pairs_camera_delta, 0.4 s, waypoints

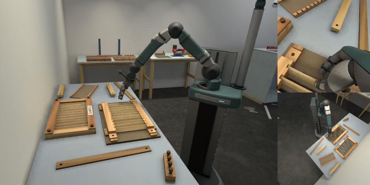R -131 35 1333, -30 93 -21, -24 14 96, 13, tips 15 33 124, 21 61 125, 4 60 125. Base. Camera 617, 5 -93 -37

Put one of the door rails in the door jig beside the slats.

position x=-1 y=-2 z=+0 rotation rx=+0.2 ry=-0.5 rz=-0.2 grip=+6 thumb thumb_x=+0 thumb_y=-6 thumb_z=+0 index index_x=+0 index_y=+6 index_z=+0 middle middle_x=+0 middle_y=+6 middle_z=+0 | base forward=+0 left=+0 turn_left=+0.0
